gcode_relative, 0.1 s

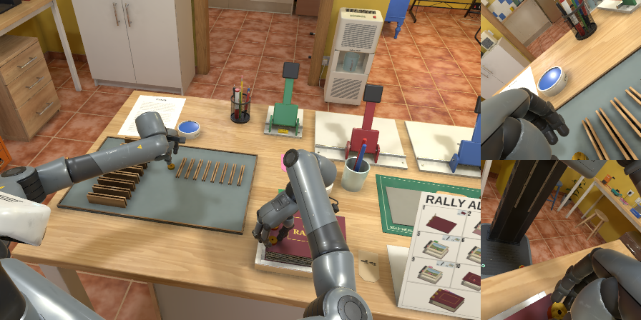R 569 -126 95, 0 0 -100, -78 62 0, 18, tips 17 28 123, 25 62 125, 6 64 124, -13 40 67. L 717 329 70, 0 2 -100, -91 -41 -1, 37, tips 17 -20 124, 26 -73 125, 6 -73 125, -13 -40 67. Base. Camera 12 -329 870, 66 37 -65, 50 -86 3

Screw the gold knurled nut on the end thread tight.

T1 G91 G1 X0.0 Y0.0 Z0.0 A0.0 B0.0 C0.0 S1.1
T1 M100 (thumb) 0.2 1.1 -0.2
T1 M100 (index) 0.0 -1.0 -0.1
T2 G91 G1 X0.0 Y0.0 Z0.0 A0.0 B0.0 C0.0 S36.9
